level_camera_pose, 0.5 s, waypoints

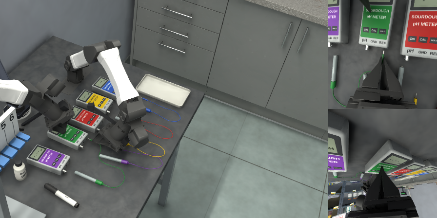R -223 1172 1011, 55 82 19, -34 1 94, 0. L -107 1196 1007, -48 87 -3, 42 26 87, 5. Camera 1215, 9 71 70, 99 -12 0
R444793503555582519466501594000 L473799502452587497542526587005

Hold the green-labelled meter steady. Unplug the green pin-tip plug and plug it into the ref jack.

L472799501451587498543526586000
